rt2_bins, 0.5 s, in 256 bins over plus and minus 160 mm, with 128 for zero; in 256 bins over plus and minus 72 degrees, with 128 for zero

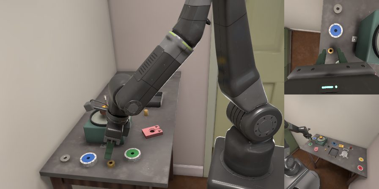R 474 182 960, 29 12 -95, 38 -93 0, 36. Base. Camera 118 685 1447, 36 -82 -44, -93 -37 -7

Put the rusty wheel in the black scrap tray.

0 155 81 202 128 128 111 94 128 128 128
